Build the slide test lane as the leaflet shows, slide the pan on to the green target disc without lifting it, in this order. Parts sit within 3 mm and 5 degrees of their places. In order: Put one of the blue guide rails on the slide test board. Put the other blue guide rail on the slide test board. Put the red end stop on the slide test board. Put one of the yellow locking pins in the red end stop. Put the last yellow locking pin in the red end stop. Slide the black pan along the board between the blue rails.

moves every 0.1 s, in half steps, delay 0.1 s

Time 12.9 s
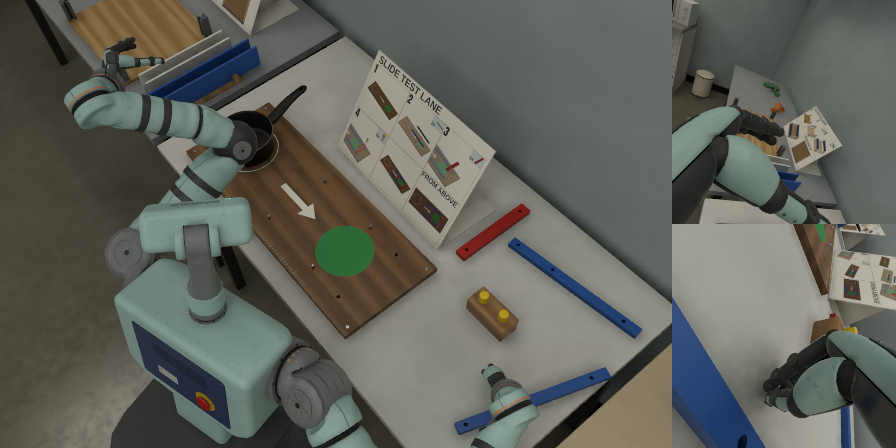C556 R560854380534593514462500592000t513535604i520541605m506542605e509819299 L386725510567531567572492431080t513510603i518411604m503411605e427757476

R498492500
R500486500t500503499i499500500m500500499
R501476498t500496500i500505501m500506500
R505470495t500498500i500504500m500504500
R514474490500502500500t500493500i501510500m500508500
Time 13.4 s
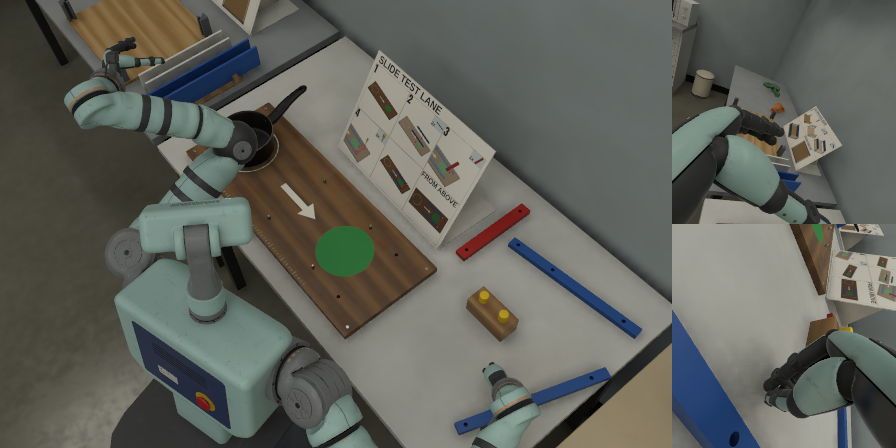C556 R560851380534593514462500592000t513534604i520544606m506545605e510817299 L386725510567531567572492431080t513510603i518411604m503411605e427757476

R526478487502504500500t500498500i500503500m500502500
R537484483502504500500t500493500i500507500m500507500
R544490479500506500500t500489500i499510500m500510500
R544494479500506498500t500486500i500514500m500514500
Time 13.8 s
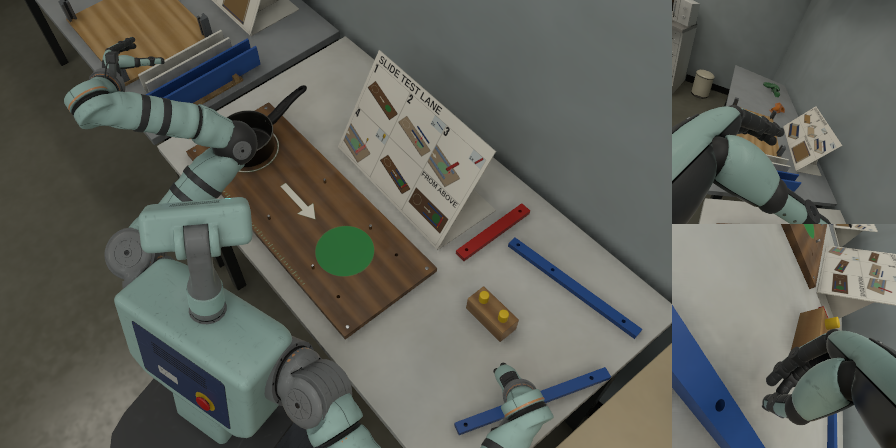C556 R567847377534593514464499593011t512528604i520551605m506551605e512815300 L386725510567531567572492431080t513510603i518411604m503411605e427757476

R536496481500504498500
R525496485500504498500
R514496490
hold
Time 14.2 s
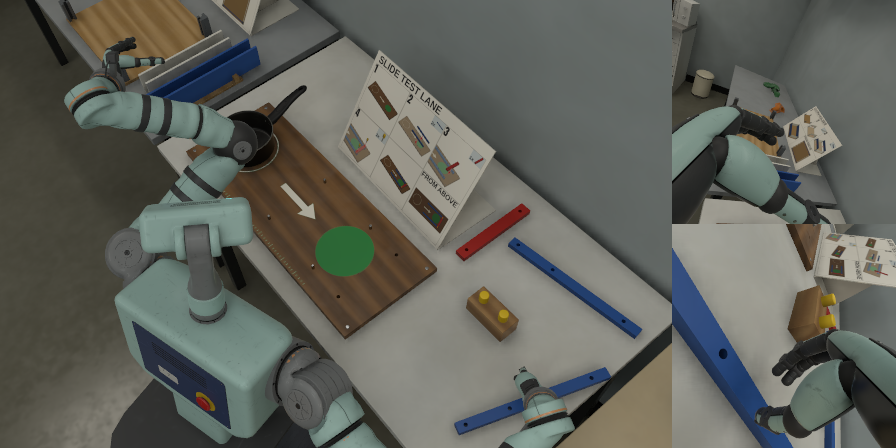C556 R575847373535593513467500594035t512516604i520563606m506563605e514814301 L386725510567531567572492431080t513510603i518411604m503411605e427757476

hold
R498496500
hold
Rt500501500i500498500m500498500
R496504501t501505500i499497500
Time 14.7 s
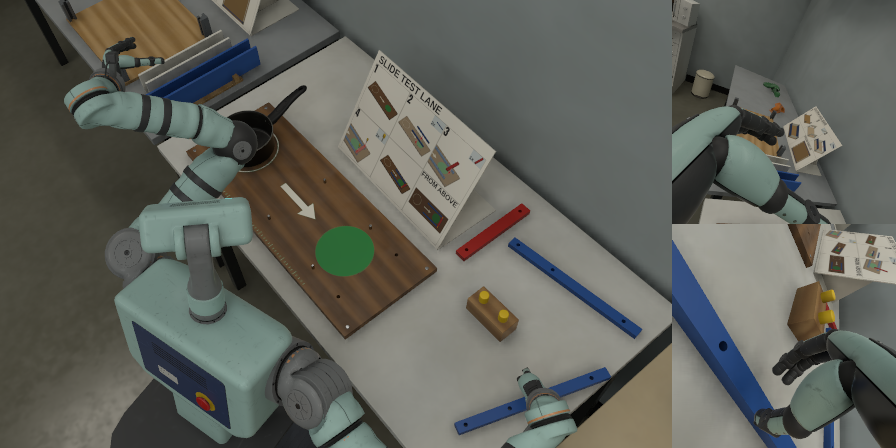C556 R576847373535593512467500595035t512516604i520563606m506563605e514814301 L386725510567531567572492431080t513510603i518411604m503411605e427757476

R496514501t500501500i500498500
R498522500
R498526499t500501500i500498500m500498500
R496520499t500504500i500497500
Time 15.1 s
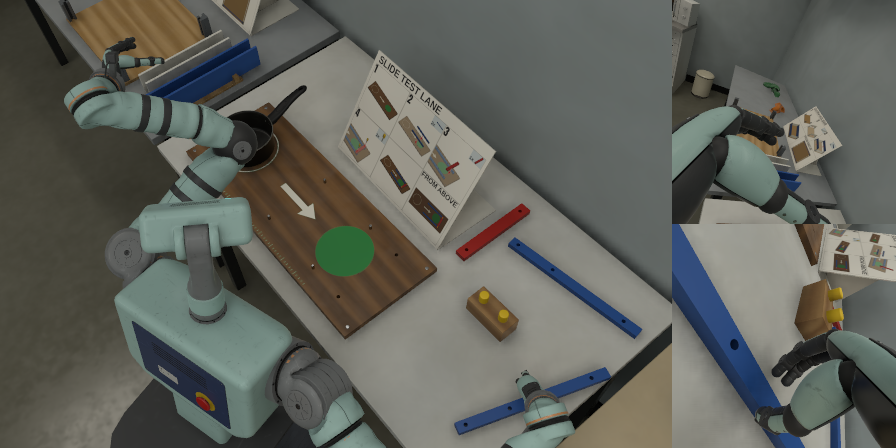C556 R576852373535593512467500595031t513517604i520561606m506561605e513816302 L386725510567531567572492431080t513510603i518411604m503411605e427757476

R496512501t500501500i500499500
R498504500
Rt500499500
hold
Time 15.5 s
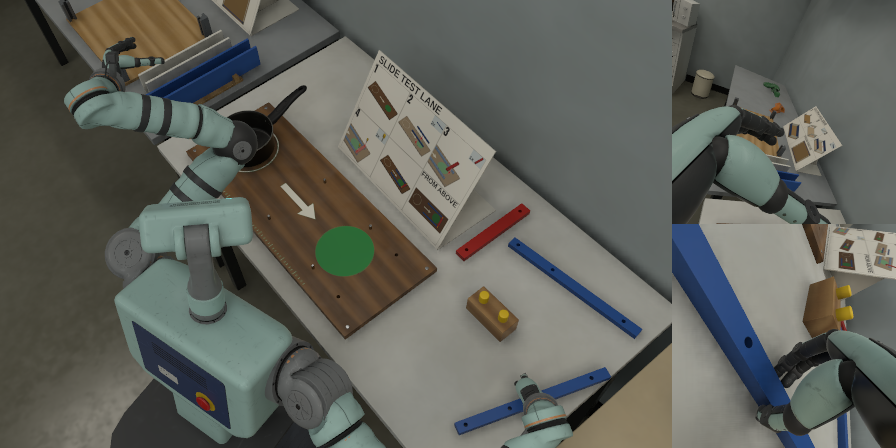C556 R576854373535593512467500595028t513519604i520560606m506560605e513817302 L386725510567531567572492431080t513510603i518411604m503411605e427757476

Rt500502500i500496500m500498500
Rt500505500i500494500m500495500
Ri500494500
Rt500502500i500494500m500495500
Rt500499500i500499499m500495500
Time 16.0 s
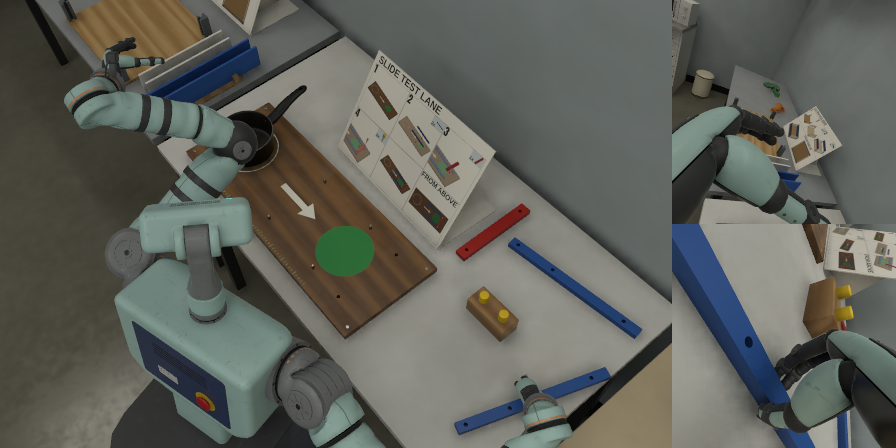C556 R575854373535593512467500595021t513521605i520555606m506555605e513817302 L386725510567531567572492431080t513510603i518411604m503411605e427757476

Rt500504499i499497499m500499499
Rt501510498i499496499m500499499
Rt501512497i499495499m499498499
hold
Ri499494499m500496499
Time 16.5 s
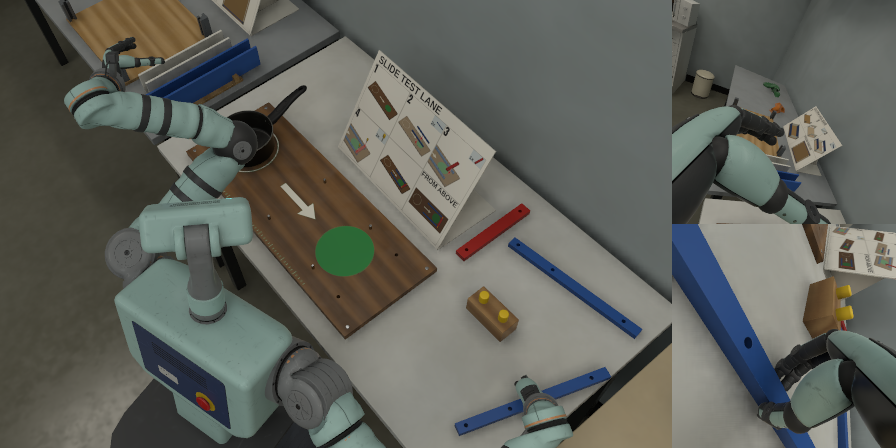C556 R576854373535593512467500595020t513522604i520554606m505555605e513817302 L386725510567531567572492431080t513510603i518411604m503411605e427757476

Ri499493498
hold
hold
R498486499
R498474499
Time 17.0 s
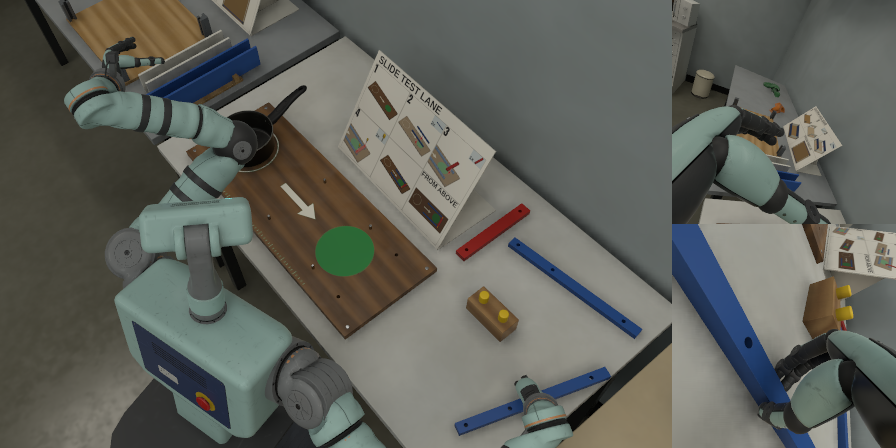C556 R575854373535593512467500595020t512522604i520554606m506555605e513817302 L386725510567531567572492431080t513510603i518411604m503411605e427757476

R494456501
R487440505500496500500
R467434515500488500500
R445436526500480500500
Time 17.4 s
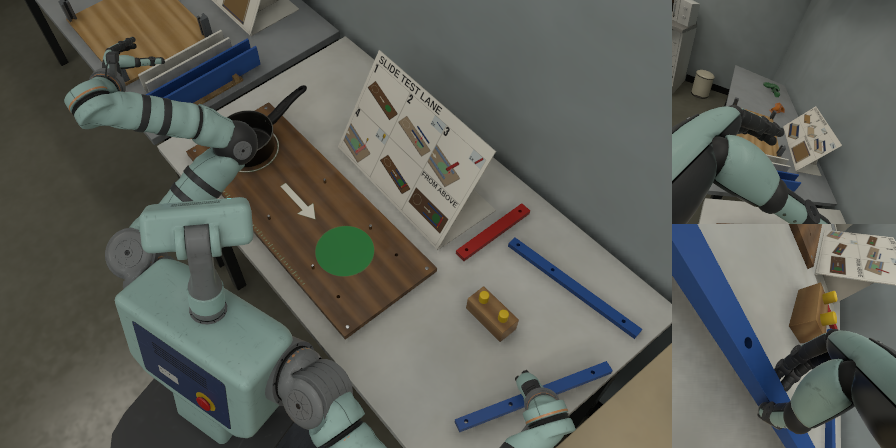C556 R574844374535593513465500594020t512522604i520554606m506555605e514812301 L386725510567531567572492431080t513510603i518411604m503411605e427757476

R421446540500470500500
R402458553500460500500
R394466564500456502500
R391470568500454502500
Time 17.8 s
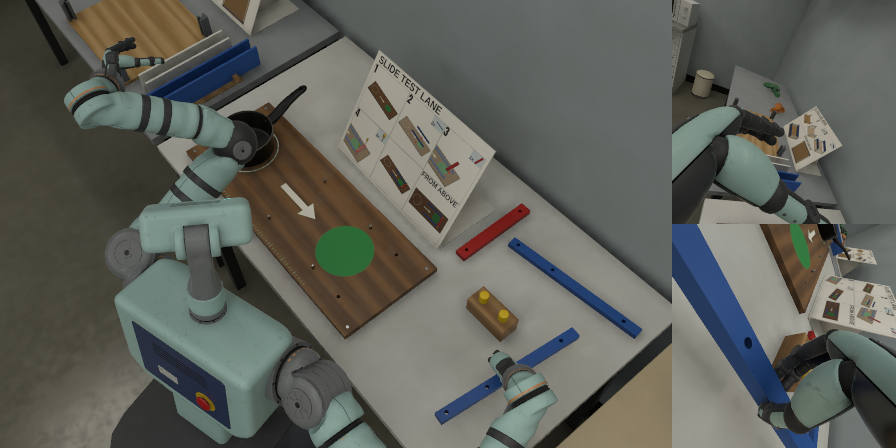C556 R556834384532593521443501582020t512522604i520554606m506555605e516808301 L386725510567531567572492431080t513510603i518411604m503411605e427757476

R395476574502454501500e540492537
R398484579502454501500e550490549
R400494585500454502500
R404500588500454502500
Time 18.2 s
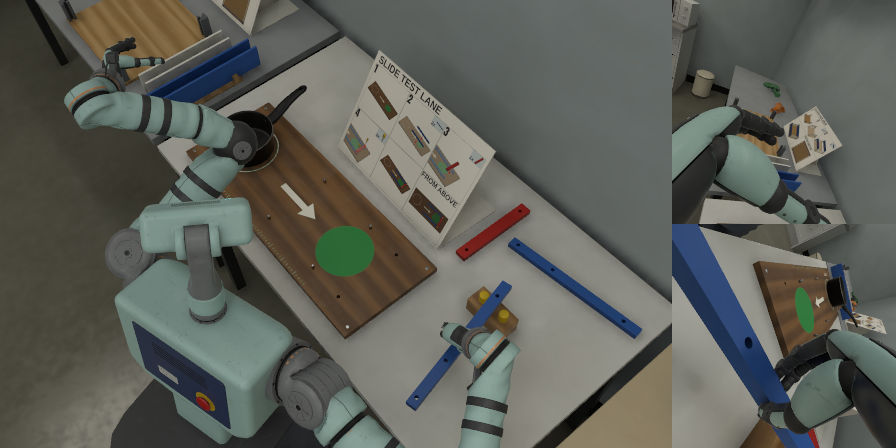C556 R533831402522593530419500558020t512522604i520554606m506555605e527804311 L386725510567531567572492431080t513510603i518411604m503411605e427757476

R411504588502454501500
R419504588502456501500e562484606
R426504593502458501500e554526627
R430504598504458501500
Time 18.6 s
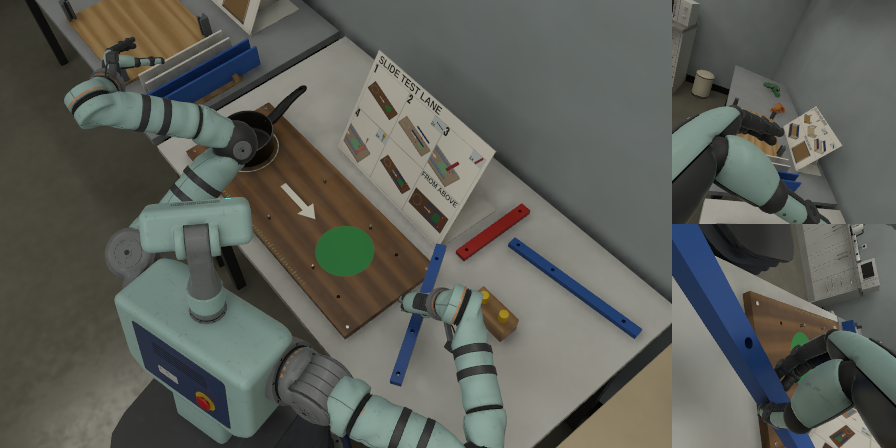C556 R514833422511593535404500528020t512522604i520554606m506555605e540801335 L386725510567531567572492431080t513510603i518411604m503411605e427757476

R430504606504456501500
R431504612502454500500
R437504617502454500500
R441504620502454500500
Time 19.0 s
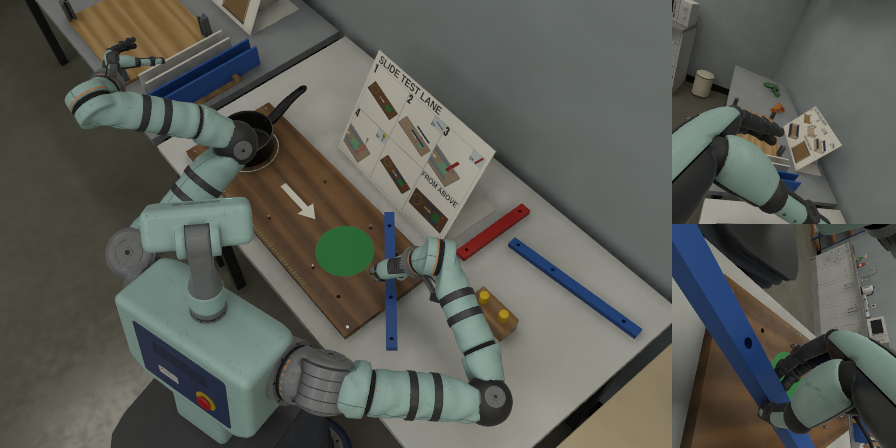C556 R500835446498593537400500495020t512522604i520554606m506555605e543810371 L386725510567531567572492431080t513510603i518411604m503411605e427757475

R448506622502454500500
R453506623502454500500i499495499m499495498
R458506622504456499500
R466508620504458499500
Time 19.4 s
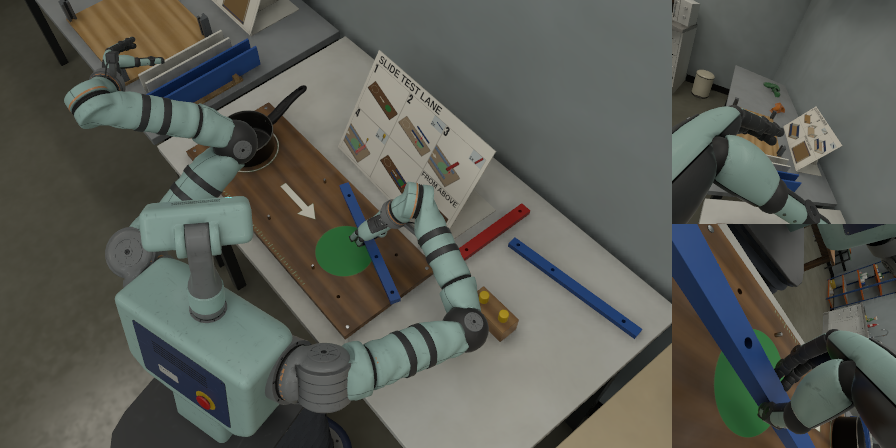C556 R489837473484593533408498460020t512522604i520554606m505555605e532805405 L386725511567531567572492431080t513510603i518411604m503411605e427757475

R474512601503464497500
R480516575503474497500
R486516545503484497500
R495512520
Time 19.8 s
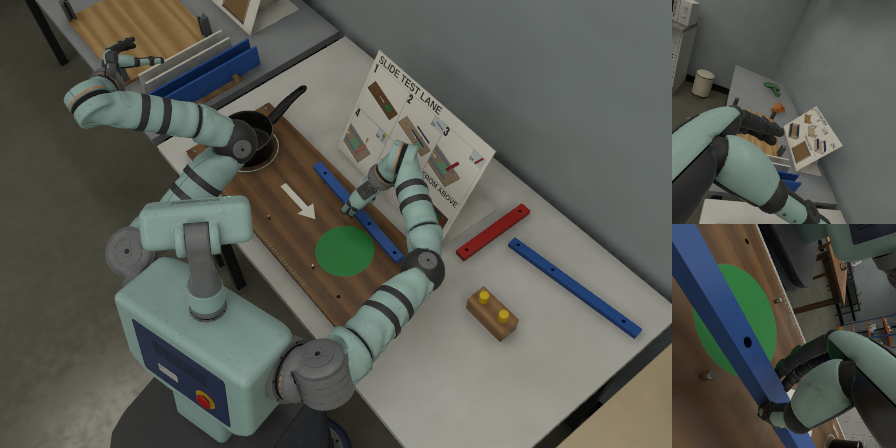C556 R484841493476593529421498439020t513522604i520554606m505554605e513798425 L385725511567531567572492431080t513510603i518411604m503411605e427757475

R499506504
hold
hold
hold
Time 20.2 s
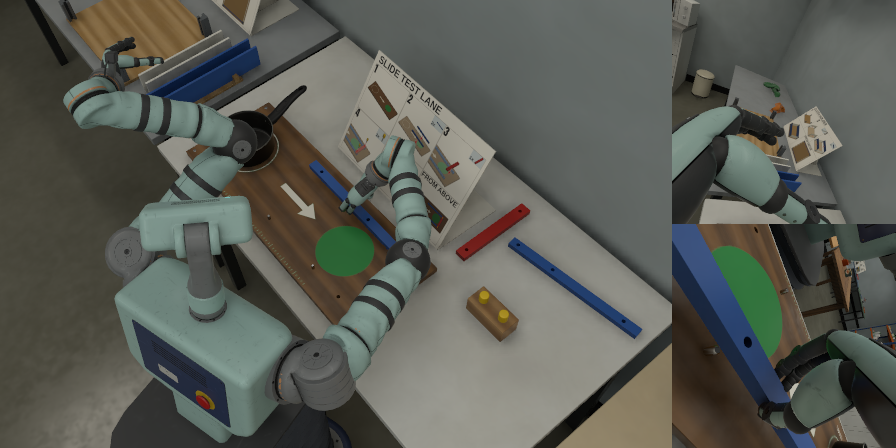C556 R484843494476593529421500438020t513522604i520554606m505554605e512798426 L386725511567531567572492431080t513510603i518411604m503411605e427757475

hold
hold
hold
R500496494
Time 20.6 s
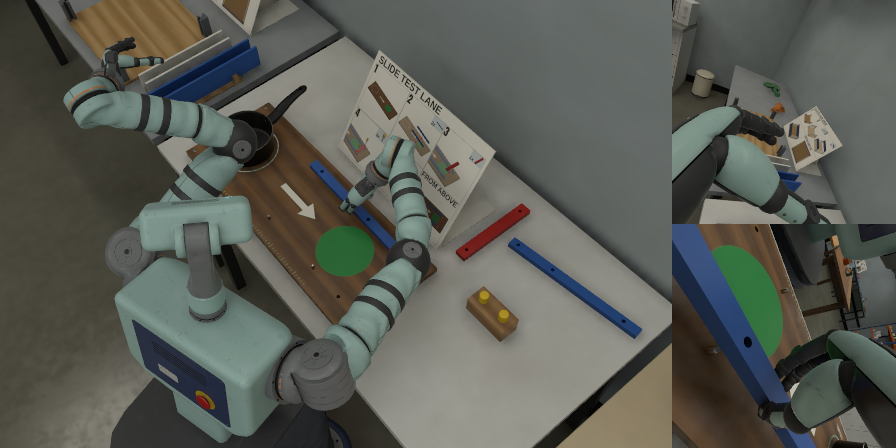C556 R484843495477593530421500438020t513522604i520554606m505554605e512798426 L385725511567531567572492431080t513510603i518411604m503411605e427757475

hold
hold
R499502496498498499500
R497510497
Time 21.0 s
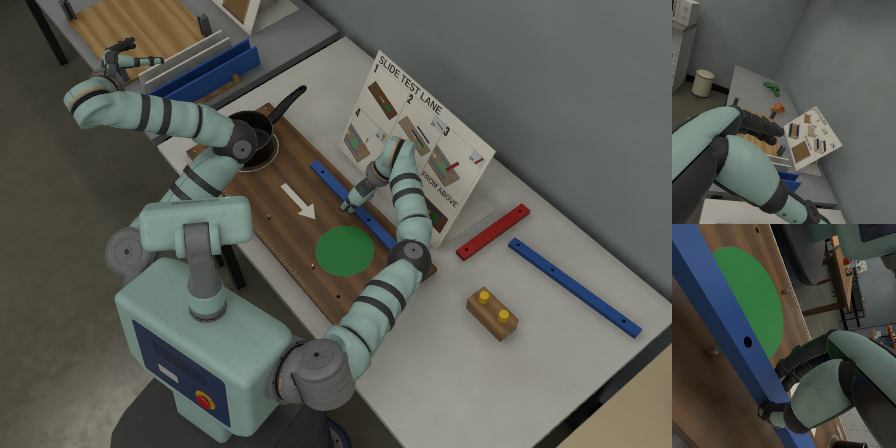C556 R484843494477593529421500438020t513522604i520554606m505554605e512798426 L386725511567531567572492431080t513510603i518411604m503411605e427757475

R497512497498498499500
R499512496498498499500
R499508496
R499504496
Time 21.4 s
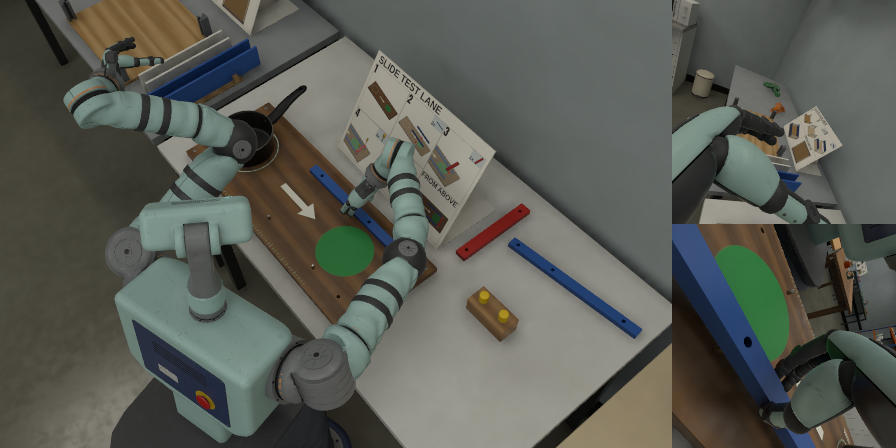C556 R484846494477594527422499437020t513522604i520554606m505554605e510799427 L386725511567531567572492431080t513510603i518411604m503411605e427757475

R501500498
R501500498500502498500
R502500500
R502500500498502499500
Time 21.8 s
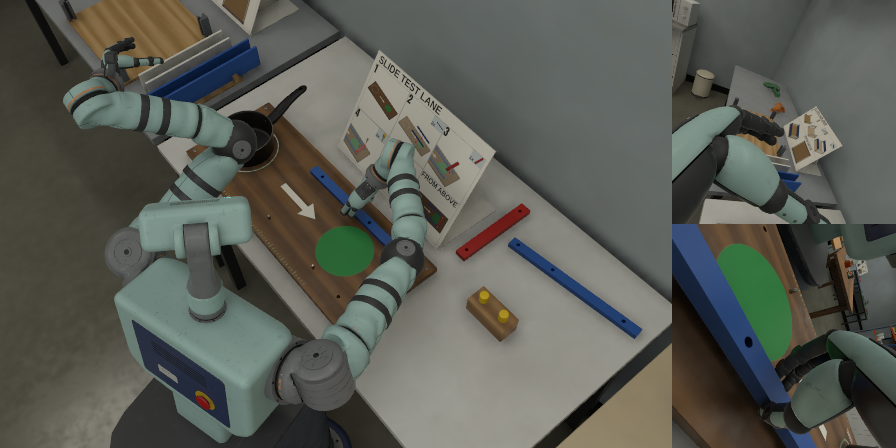C556 R484847494478594527422500437019t512522604i520554606m505555605e509799428 L385725511567531567572492431080t513510603i518411604m503411605e427757475

R502500500
R501498498500502498500t500509498i500493498
R501496498500502498500
hold
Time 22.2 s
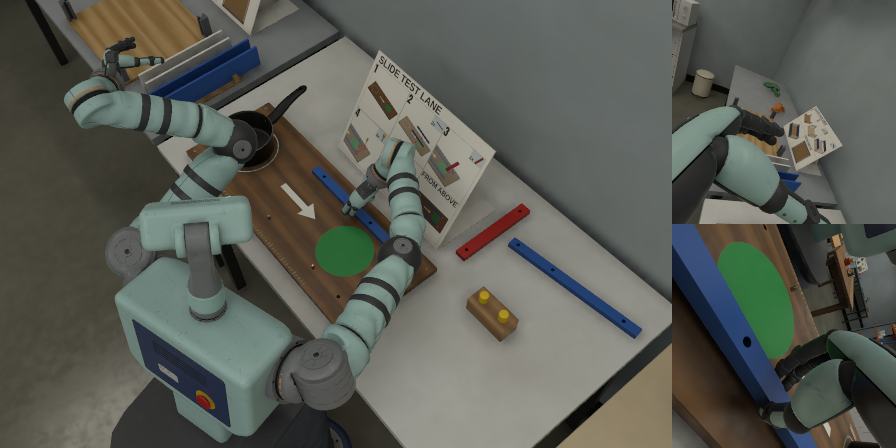C556 R485848495479594526421499438020t513522604i520554606m505555605e507799429 L385725511567531567572492431080t513510603i518411604m503411605e427757475

R501498496502500501500
R499500494
R499500494502498501500
hold
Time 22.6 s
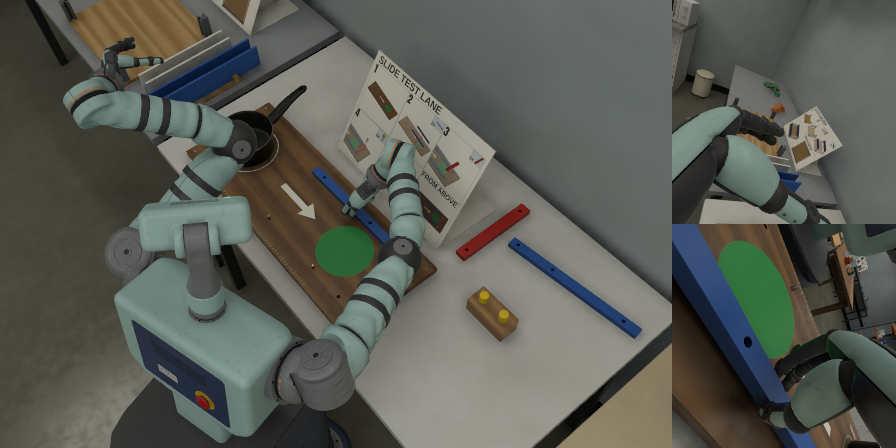C556 R484848495478594527421499438020t513522604i521554606m505555605e508800428 L386725511567531567572492431080t513510603i518411604m503411605e427757475

hold
R499502496500500502500
R499510496501500504500t500507499i499495499m500497499
R499506496503500503500t500502500i500498500m500499500
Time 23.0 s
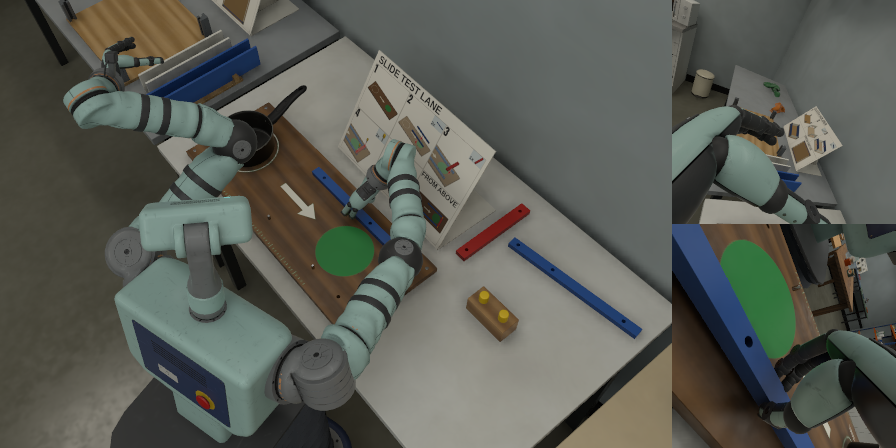C556 R484849495477593527422499438020t513522604i521554606m505554605e508801428 L385725511567531567572492431080t513510603i518411604m503411605e427757475

R499496496t500499500i500501500m500501500
R499492494i500501500m500501500
R499488494t500498500i500502500m500502500
R499480494t500498500i500503500m500503500
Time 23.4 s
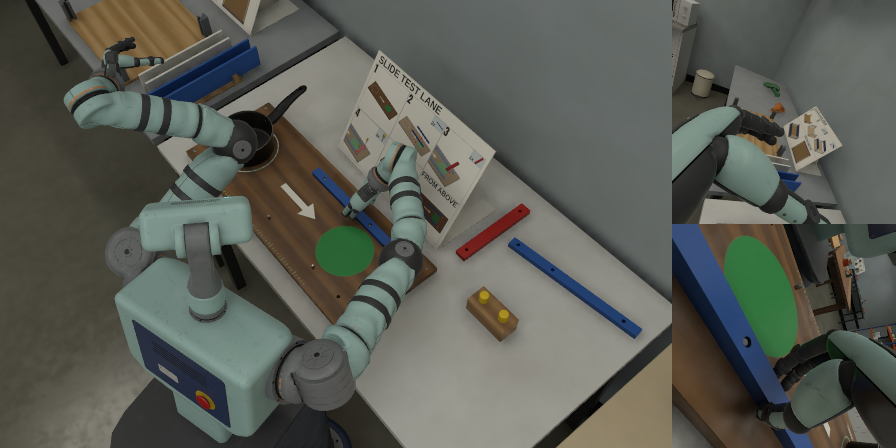C556 R484849495476593528422498438023t513520605i521556606m505556605e509800428 L386725511567531567572492431080t513510603i518411604m503411605e427757475

R500472492500496500500i500502500m500502500
R508464482500486500500t500494500i500509499m500507500
R513460468500476500500t500499500i499503499m500502500
R521466451500462500500t500497500i499505499m500504500
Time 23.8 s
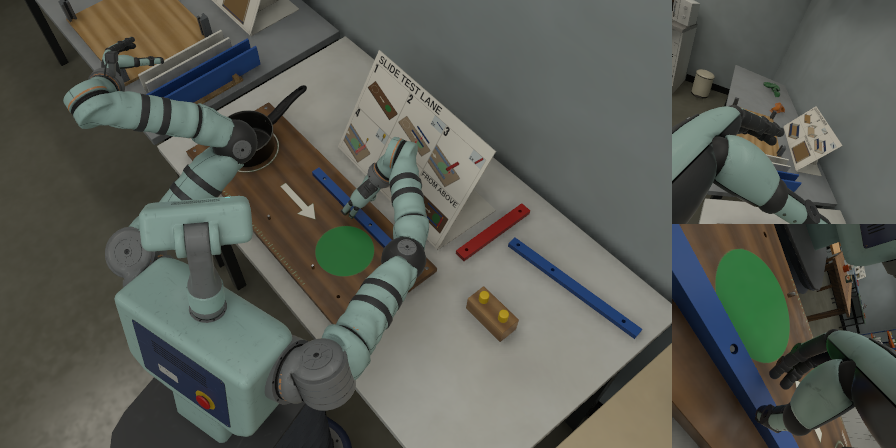C556 R486843493474593526426499432032t513517605i521562606m505561606e511796427 L385725511567531567572492431080t513510603i518411604m503411605e427757475

R528474439500450500500i499502500
R532476432498444500500
R536472429498440499500
R538468431500438498500
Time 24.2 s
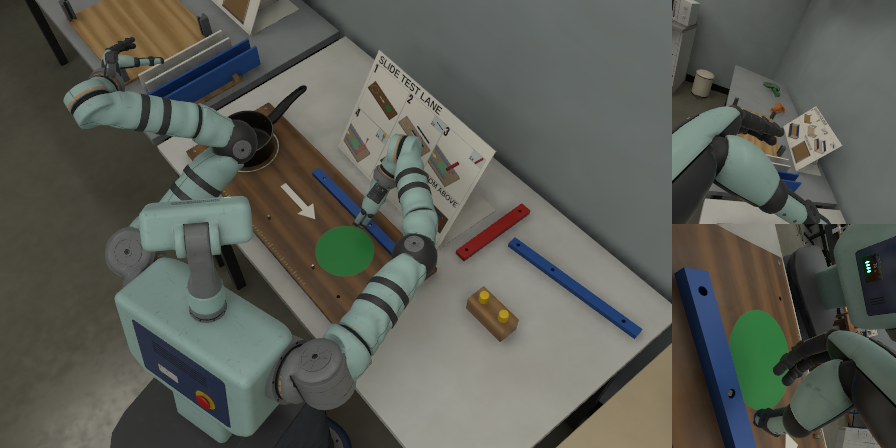C556 R492837480466593515457499410036t512515605i520564605m505563606e517787423 L386725511567531567572492431080t513510603i518411604m503411605e427757475

R541468434498438500500
R546474437498438499500i500499500
R549482440500440498500
R551492442500440498500
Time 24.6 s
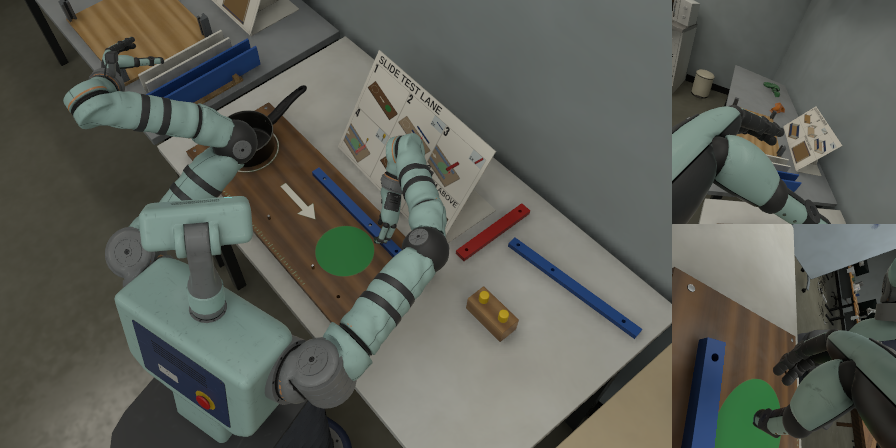C556 R502832466464593499502500400036t512515605i520564606m505563606e521774418 L386725511567531567572492431080t513510603i518411604m503411605e427757475

R556502445498438499500
R562514451498438499500
R567522456500438500500
R572524459500438500500e521494476
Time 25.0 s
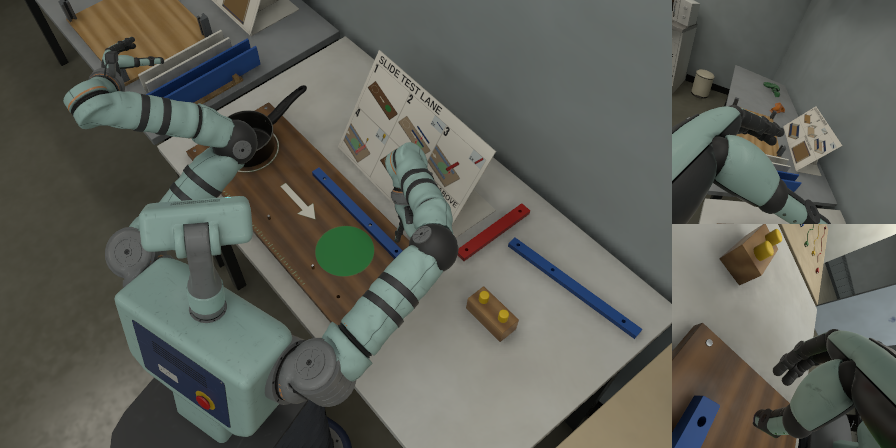C556 R515834454468593483546500411036t512515605i520563606m505563606e524767413 L386725511567531567572492431080t513510603i518411604m503411605e427757475

R577520462500438498500
R582506467501438498500
R585486470501438498500
R591470475501438498500
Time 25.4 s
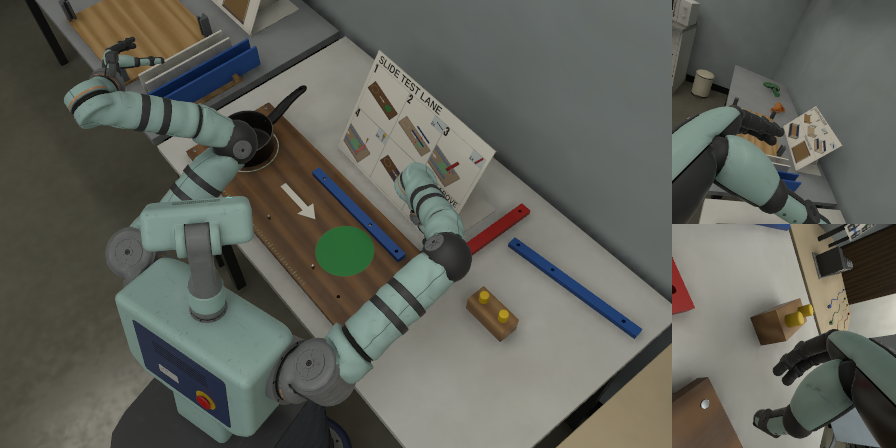C556 R533837446479593471582500442036t512515605i520563606m505563606e529763404 L386725511567531567572492431080t513510603i518411604m503411605e427757475

R597464478502438500500
R603472482500438500500
R606488486500440498500
R611508489501440498500
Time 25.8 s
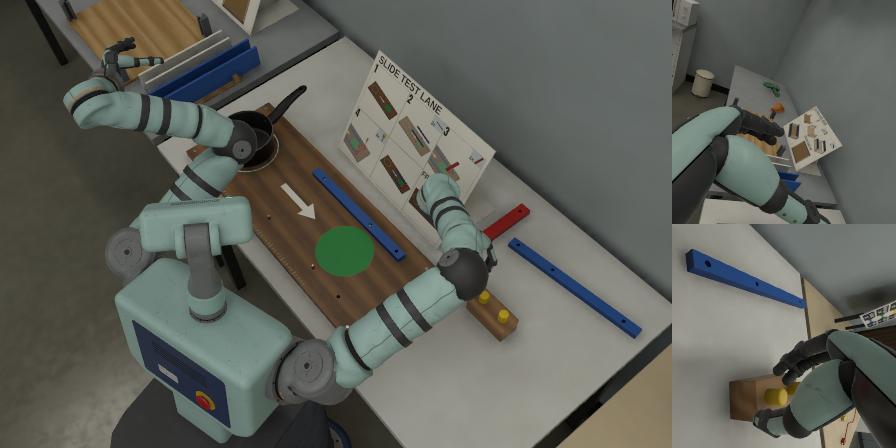C556 R556832442494593465599501485036t512515605i520563606m505563606e535759391 L386725510567531567572492431080t513510603i518411604m503411605e427757475

R614524492502438500500
R616530494502438500500
R618530493504440499500
R618524495504440499500
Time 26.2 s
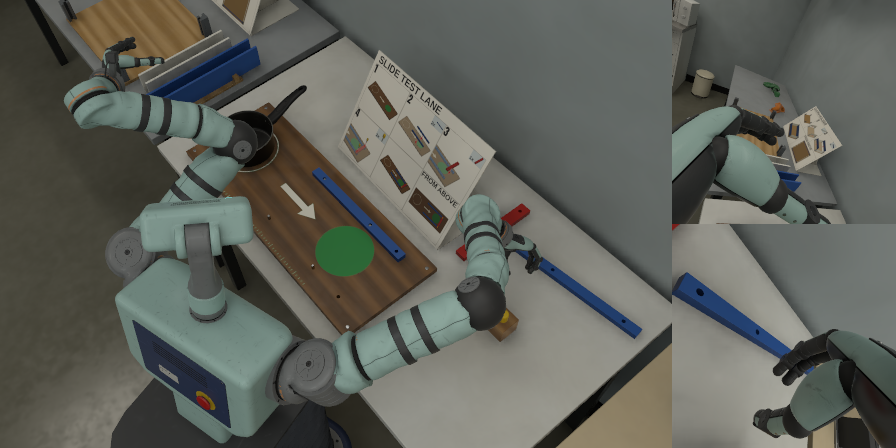C556 R582837441509593466595502531036t512515605i520563606m505563606e541766379 L386725511567531567572492431080t513510603i518411604m503411605e427757475

R613518497503442497500
R594520497503452497500
R570524499503466497500
R541526500503480497500
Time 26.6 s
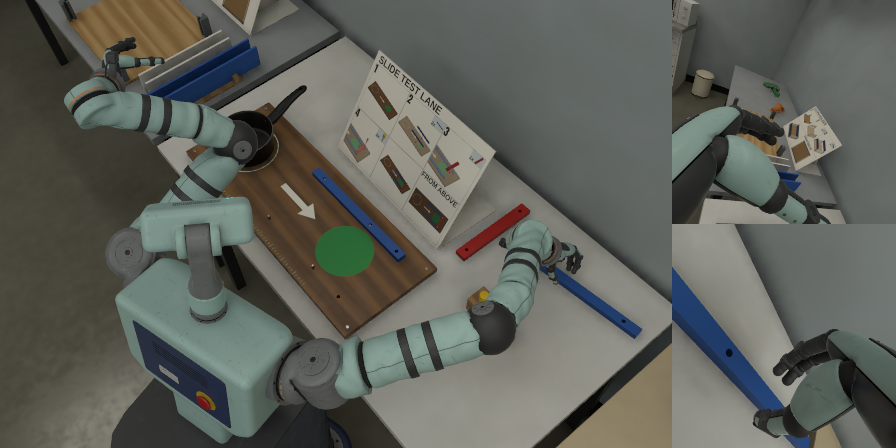C556 R605843440521594472577502564036t512515605i520563606m505563606e544775376 L386725510567531567572492431080t513510603i518411604m503411605e427757475

R516522500501490498500
R502510500502496500500
hold
hold
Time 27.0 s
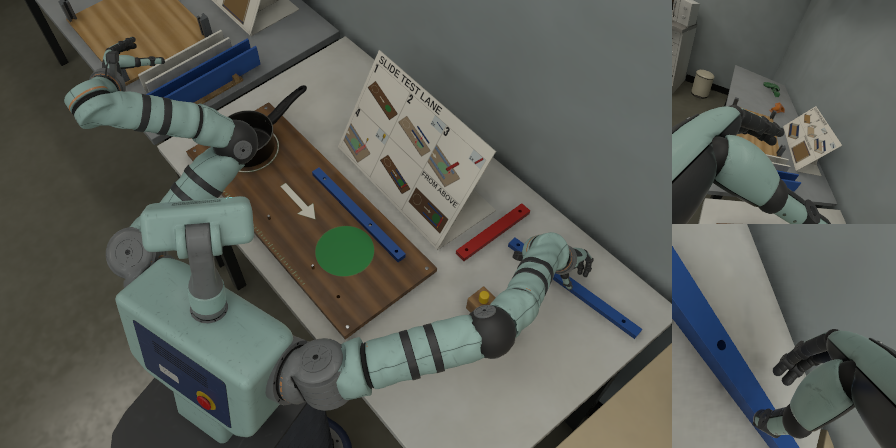C556 R609847440523594475572501569036t512515605i520563606m505563606e544778377 L386725511567531567572492431080t513510603i518411604m503411605e427757475

hold
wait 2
R496496501
R495494503
hold
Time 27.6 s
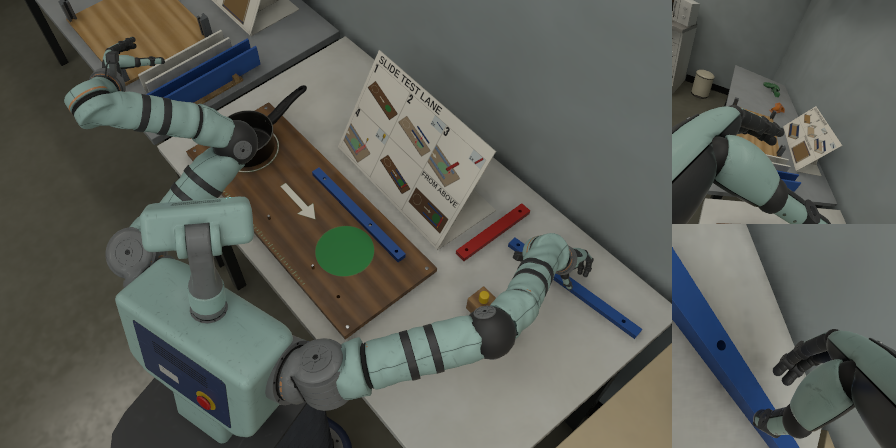C556 R609847441523594475572500569036t512515605i520563606m505563606e544778377 L386725510567531567572492431080t513510603i518411604m503411605e427757475

hold
R498496499
hold
R496500499t500502500i500499500m500499500
R496508499t501506499i500497499m500497499
R496516499t500502500i500499500m500499500
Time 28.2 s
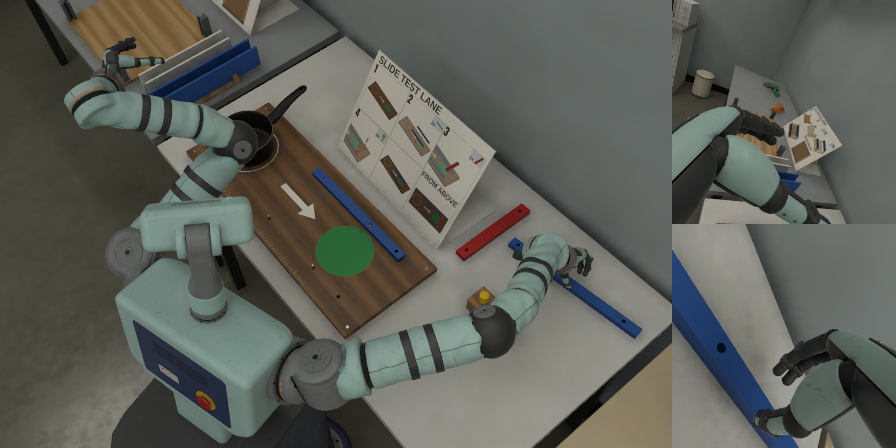C556 R609848441524594475572500569035t513516605i520563605m505563605e544779377 L386725510567531567572492431080t513510603i518411604m503411605e427757475

R496522499i500499500
R496522499500500498500t500499500m500499500
R496516499t500505499i500498499m500497499
R498510499t500501500i500499500m500499500
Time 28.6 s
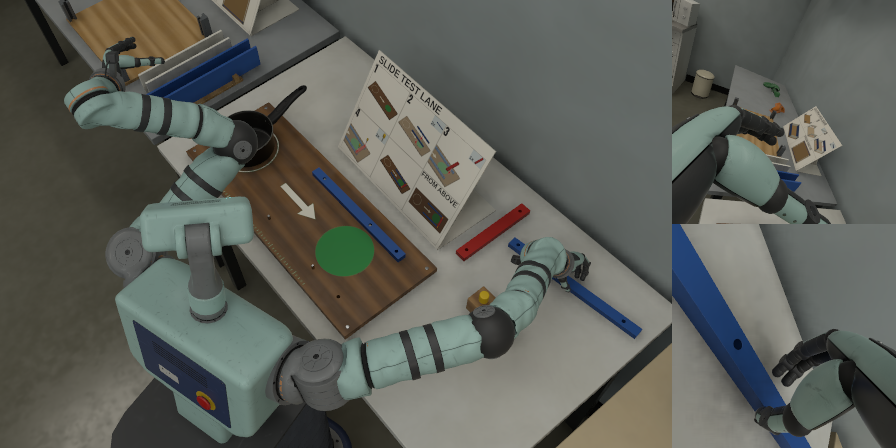C556 R609853441524594475572500569031t513518604i520561605m505561605e544781379 L386725510567531567572492431080t513510603i518411604m503411605e427757475

Rt500504500i500498500m500498500
Rt500499500i500500501m500500501
Rt500502500i500499500m500499500
Rt500506499i500497499m500496499
Rt500509498i500495499m500495498
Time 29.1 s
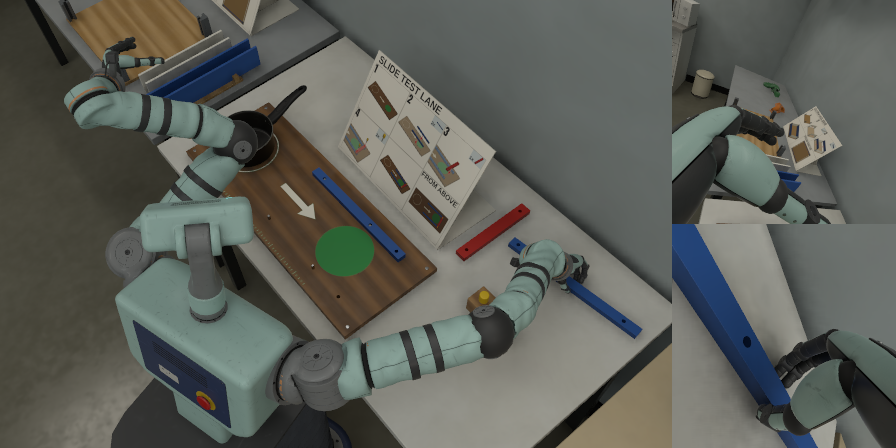C556 R609855441524594475572500569027t513520604i520560605m505559605e544782379 L386725510567531567572492431080t513510603i518411604m503411605e427757475

hold
Rt500507499i500497500m500496499
hold
Ri500497499
R496496499t501507498i499496499m500495499
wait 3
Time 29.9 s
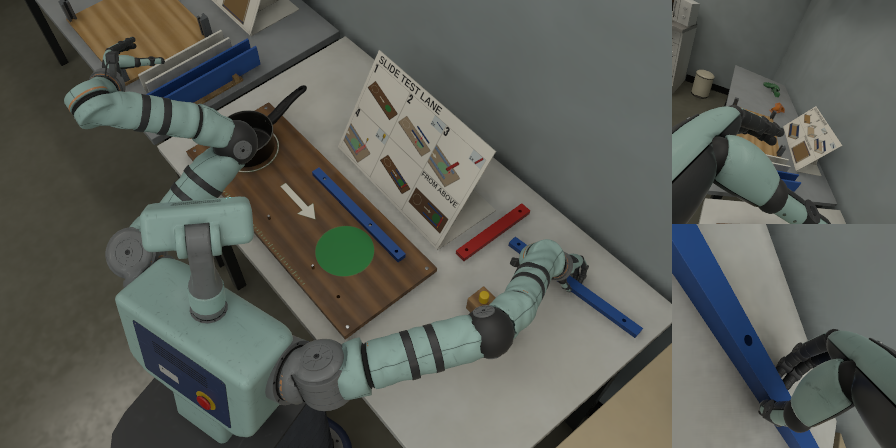C556 R609855441524594475572500569020t513524604i519557605m505557605e544782379 L386725510567531567572492431080t513510603i518411604m503411605e427757475

R496486499
R496474499
R493454498500502500500
R487438497500506500500
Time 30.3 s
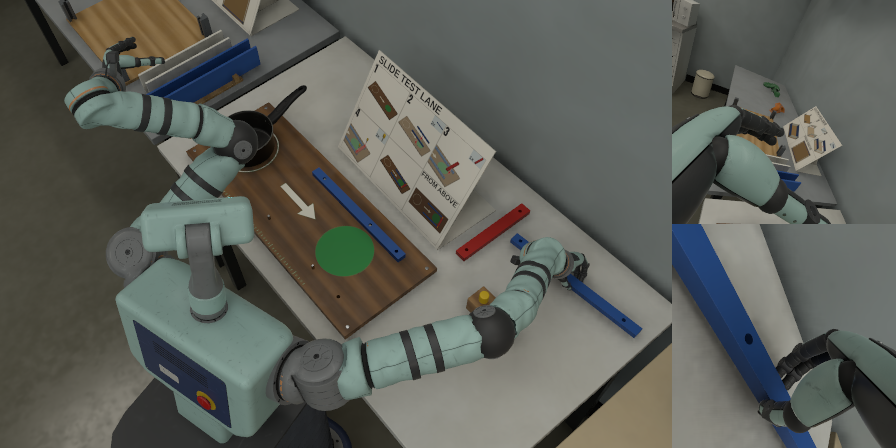C556 R608850441524594475573500569020t514524604i519557605m505556605e544779377 L386725510567531567572492431080t513510603i518411604m503411605e427757475

R469432493500516500500
R448438488500528500500
R426450484500542500500
R408460480500554500500
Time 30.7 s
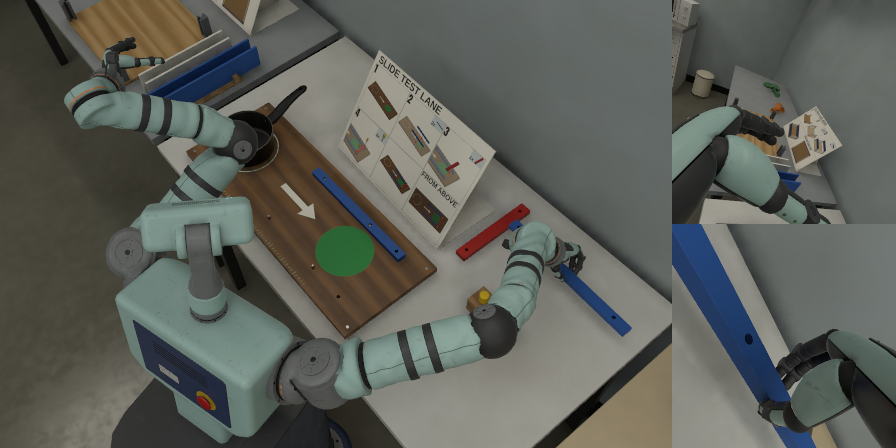C556 R598838438519594471585499553020t514524604i519557605m505556605e543769374 L386725510567531567572492431080t513510603i518411604m503411605e427757475

R398466480498560500500
R393468484498562500500
R391472486498562500500t499508498i500496499
R392476488499562502500
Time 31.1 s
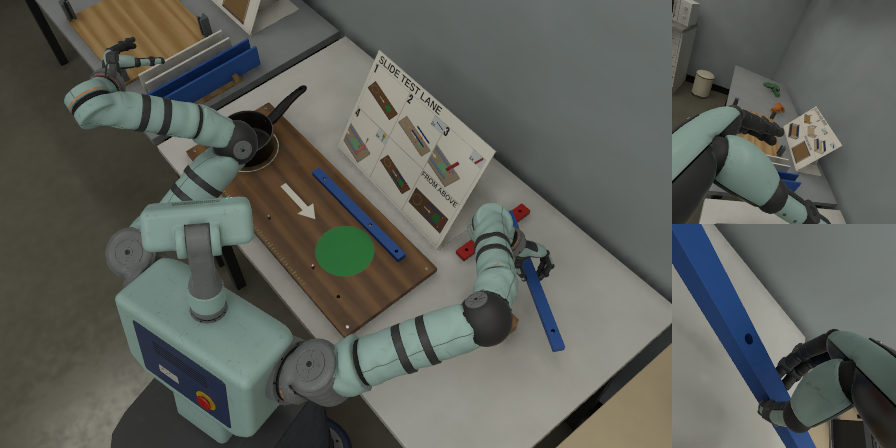C556 R578832435506594467599499515020t514524604i519557605m505556605e540762376 L386725510567531567572492431080t513510603i518411604m503411605e427757475

R393482492497562503500
R392488496496562501500
R390496499498562500500
R391502501499562502500
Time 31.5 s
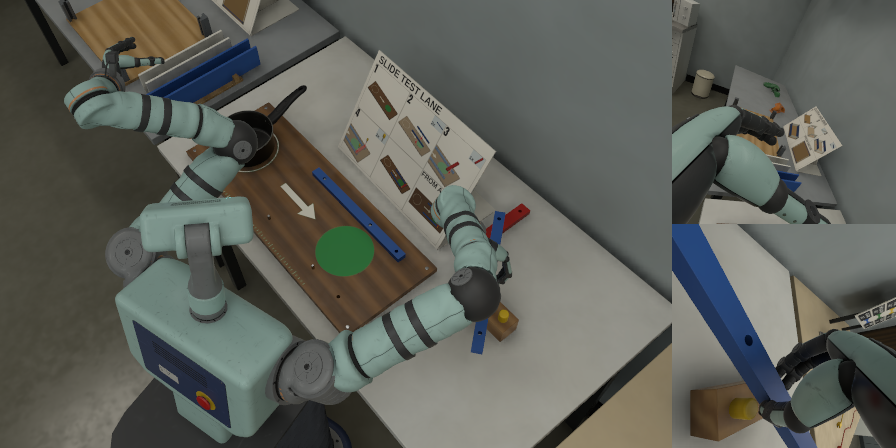C556 R551830433488594468593499464020t513524604i520556605m506556605e535757387 L386725511567531567572492431080t513510603i518411604m503411605e427757475

R392504504499562502500
R393506508499562502500
R392508513499562502500
R393508517499562502500e497546538
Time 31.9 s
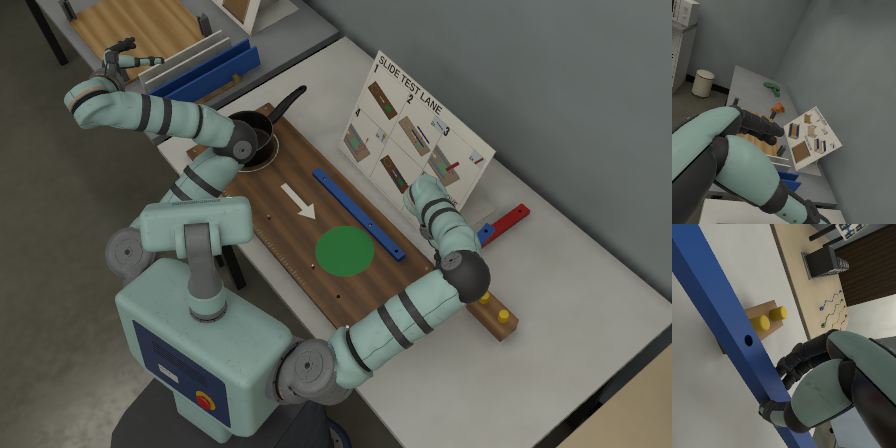C556 R527831436475594477567500426020t513524604i520556605m506556605e533760396 L386725511567531567572492431080t513510603i518411604m503411605e427757475

R394506520499562502500
R394506522500562502500
R395506526500562502500
R396508528499562502500
